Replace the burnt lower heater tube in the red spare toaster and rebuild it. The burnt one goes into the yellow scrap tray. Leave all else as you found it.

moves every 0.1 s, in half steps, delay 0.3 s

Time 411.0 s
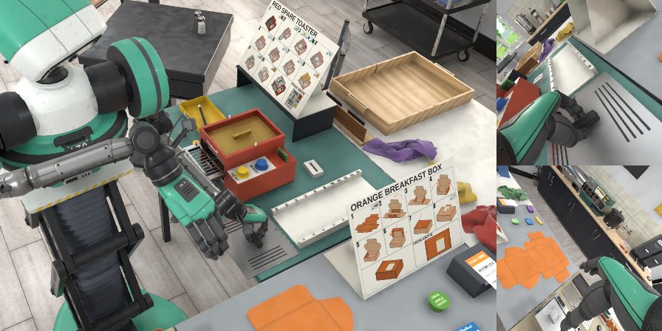C543 R489697420500600499582500443096t515488623i521606624m504606625r487607622l472604602e388664406 L525821520500600500414500449015t515468625i524438626m507438626r490460566l479461559e445750567

Lt503472488i498516494m499514493r500500497l501499497
Lr500500497l501500498
Ll500500498
Lm499514494r500500497l500500498
hold
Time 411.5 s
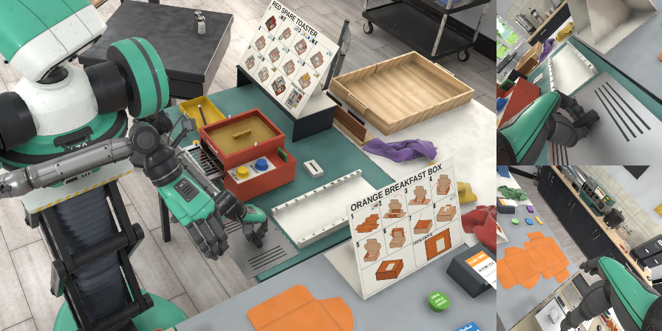C543 R489697419500600499582500443096t515488623i521606624m504606625r487607622l472604602e388664406 L525822520500600500414500449012t515466624i525439626m506439625r490460562l479460556e445750567

L500490500r499499497l500499498
L500470500
L501444503
L505414508500502500500r500499499l500499499
L508396517500508500500e505480537
L514386526500514500500e510472547
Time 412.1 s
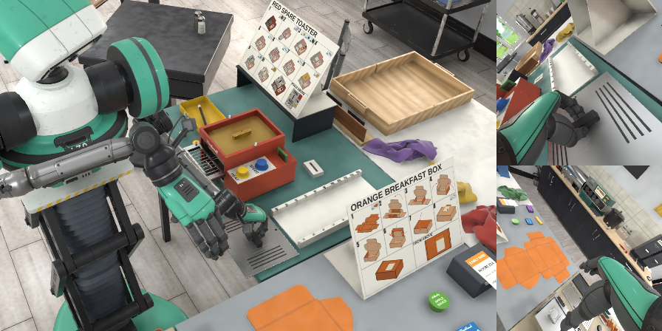C543 R490697419500600499582500443096t515488623i521606624m504606625r487607622l472604602e388664406 L525820520500600500414500449012t515466624i525439625m506439626r490459558l479460552e445750567

L516388534500516500500r500499499e510466551
L520392539500518500500e509464549
L520406546500522500500e505458551
L524426558500528500500
L525444568500536500500
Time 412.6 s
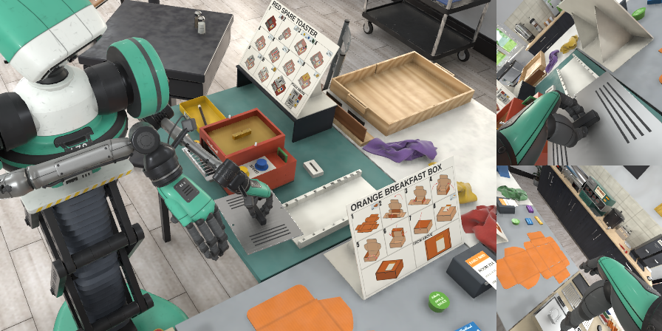C543 R489697419500600499582500443096t515488623i521606624m504606625r487607622l472604602e388664406 L527795525500600500410500456012t515466624i525439625m506439626r490458556l478459551e445745576

L525458576500540500500e469444549
L521464578500540500500e457458530
L518468580500540500500e451472514
L513470580501540498500e454476509
L508480581499542497500e463468514
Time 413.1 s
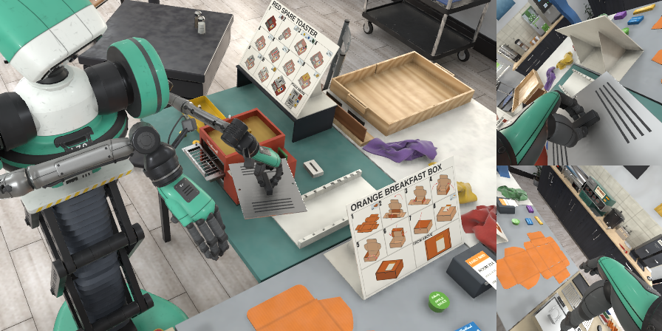C543 R490697419500600499582500443096t515488623i521606624m504606625r487607622l472604602e388664406 L533778539499600500402499481012t515466624i525439625m506439626r490458556l478459551e443732590

L502488579498542499500t505472488i496516494r500499500e470470514
L494492579500542500500e472480506
L488494578500540500500e474496496
L482496576500540500500e478506490
L479496574498542499500e488516485
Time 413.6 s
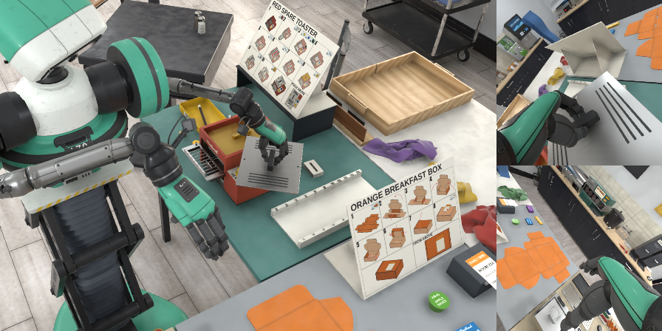C543 R489697419500600499582500443096t515488623i521606624m504606625r487607622l472604602e388664406 L536773559499600500401499517012t515466624i524439625m506439626r490458556l478459551e433724594

L477496573499542497500e499524483
L474496574501542498500e506526483
L467496574500542500500e513524487
L462494575500544500500t502472488e515512495
L455496574500544500500e517508499
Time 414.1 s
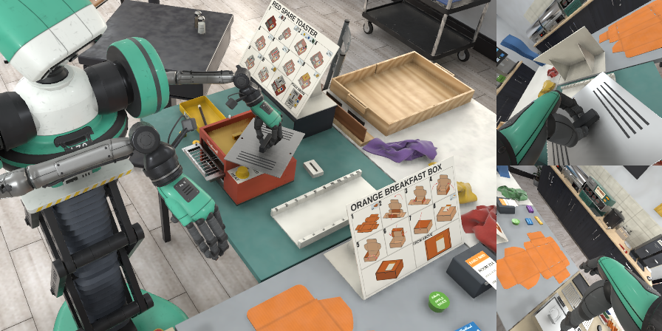C543 R489696420500600499582500443096t515488623i521606624m504606625r487607622l472604602e388664406 L532772579500600500413500550012t516466624i523439626m506440625r490457556l478459551e429726591

L454496572502540501500e516496508
L456496565502536501500e518496509
L466496549502530501500e520500506
L481496526
hold
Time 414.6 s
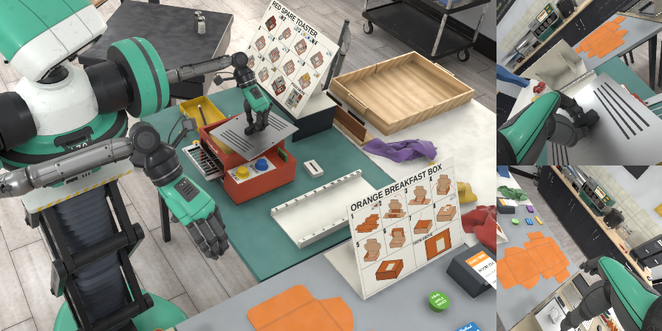C543 R490697420500600499582500443096t515488623i521606624m504606625r487607622l472604602e388664406 L523772598500600499436501577012t516466624i523439626m506440625r490457556l478459551e432730589

hold
hold
L485504502498506499500
L472510506498510499500
L472516506498508499500
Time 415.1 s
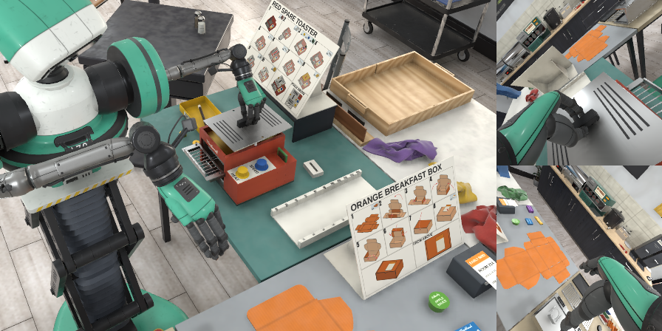C543 R490697420500600499582500443096t515488623i521606624m504606625r487607622l472604602e388664406 L518772605500600500447500585012t516466624i523439626m506440625r490457556l478459551e435730590

L483516501
hold
L497502498
L500498500
hold
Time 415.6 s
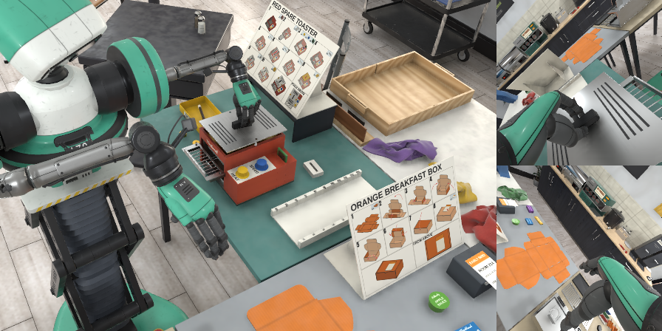C543 R489696420500600499582500443096t515488623i521606624m504606625r487607622l472604602e388664406 L514775605501600499451501587012t516466624i523439626m506440625r490457556l478459551e432730589

hold
hold
L498500499
L500502500
L500506500t502473489
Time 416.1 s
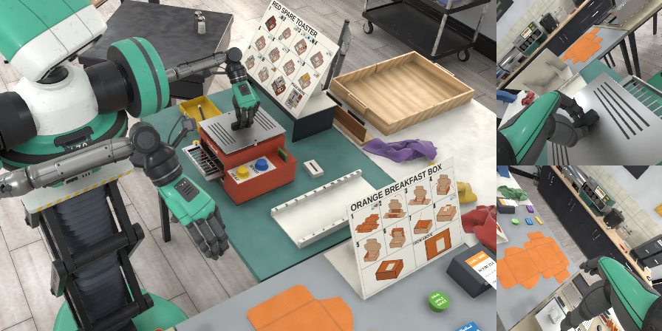C543 R489697420500600499582500443096t515488623i521606624m504606625r487607622l472604602e388664406 L513776605501600499451501587012t516466624i523439626m506440625r490457556l478459551e432730589

L501508498
L498510499
L498510499
L500508500
L500508500
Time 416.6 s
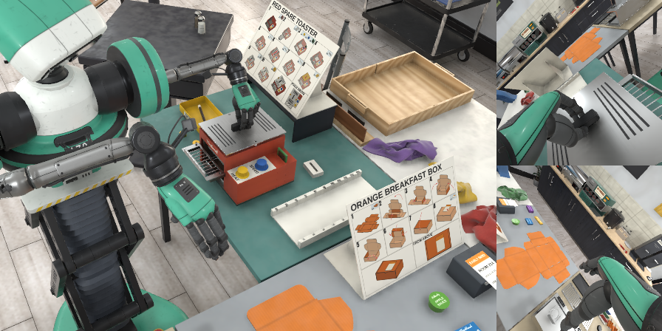C543 R489697420500600499582500443096t515488623i521606624m504606625r487607622l472604602e388664406 L514777605501600499451501587012t516466625i523439626m506440625r490457556l478459551e432731589

L498508499
L498506499
L500496500
L500496500
hold
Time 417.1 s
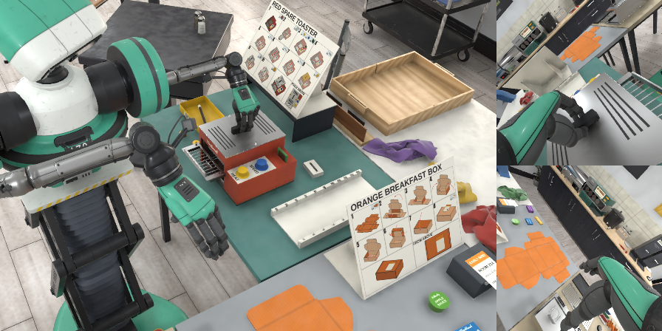C543 R489697420500600499582500443096t515488623i521606624m504606625r487607622l472604602e388664406 L514780605501600499451501587012t516466624i523439626m506440625r490457556l478459551e433732588

Lt501473488
hold
hold
L498500499t501482493i499511496m500509496
L498498499t500496499i500502499m500502499
Lt500501500i500499500m500499500
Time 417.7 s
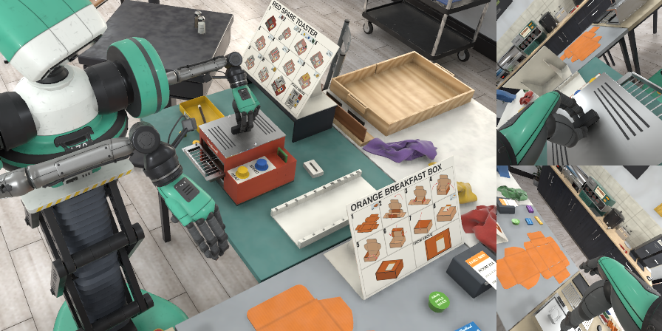C543 R489697420500600499582500443096t515488623i521606624m504606625r487607622l472604602e388664406 L514780605501600499451501587012t515466624i523439626m506440625r490457556l478459551e433732588

Lt500501500i500498500m500498500
Lt500501500i500498500m500498500
Lt500502500i500498500m500498500
Lt500507500i500494500m500494500r500501502l500501501
Lm500494500r500502504l500501504
Lr500501503l500501503
Lr500501506l501501505
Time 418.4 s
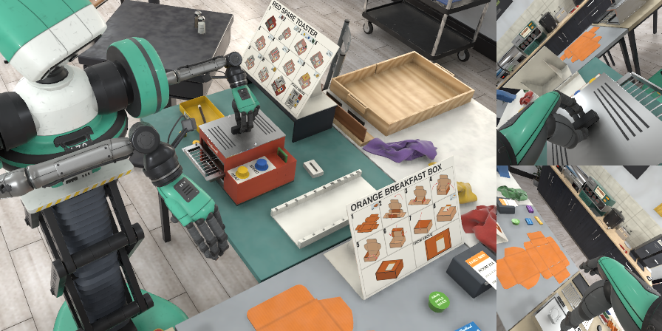C543 R489697420500600499582500443096t515488623i521606624m504606625r487607622l472604602e388664406 L513780605501600499451501587018t515470625i523436626m506437626r490457556l478459551e433732588

Ll501501504
Lr500501505l501501504
Ll500500502
L500498500
hold
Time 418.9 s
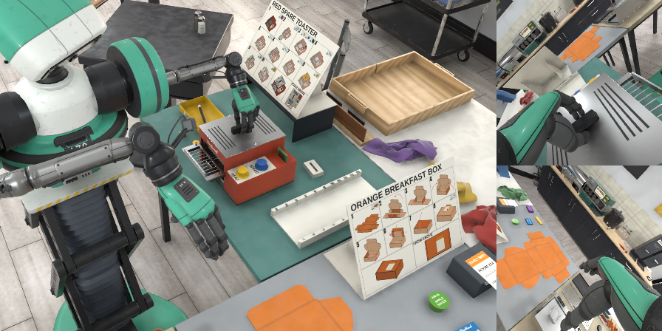C543 R489697420500600499582500443096t515488623i521606624m504606625r487607622l472604602e388664406 L513780605501600499451501587030t515476625i523431626m506431626r490459563l479461557e433732588

L500496500
L500496500
hold
hold
L500480500
L499462502t500502500i500498500m500498500
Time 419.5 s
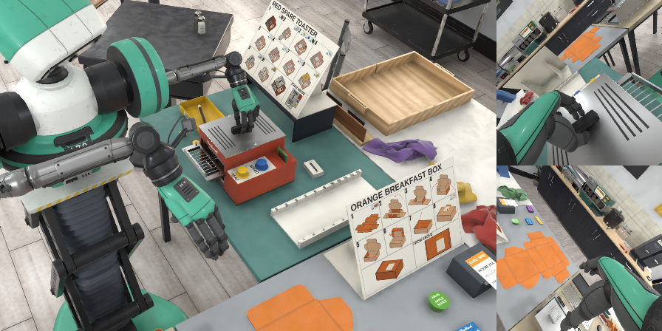C543 R489697420500600499582500443096t515488623i521606624m504606625r487607622l472604602e388664406 L513779605501600499451501587030t515476625i523431626m506431626r490460566l479461559e433731588

L496462502t500503500i500497500m500497500
L492476505500498500500
L484484511500492500500
L473486521500486500500
L452494534500478500500
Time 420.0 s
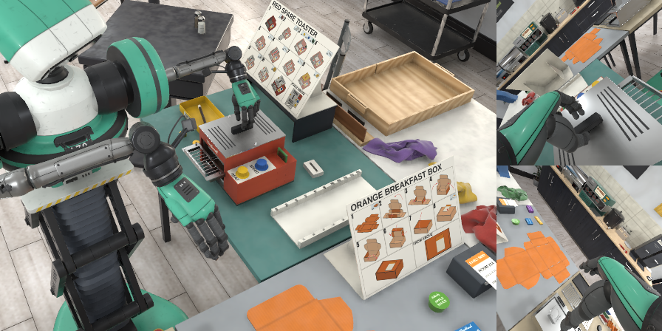C543 R489697419500600499582500443096t515488623i521606624m504606625r487607622l472604602e388664406 L513774605501600499451501587033t515478625i523429626m506429626r490460566l479461559e432730589

L437500547500470500500
L425510554500464500500e452510467
L423518558500462500500e468532453
L421526556501462503500e487546446
L420534558501462503500e500550448
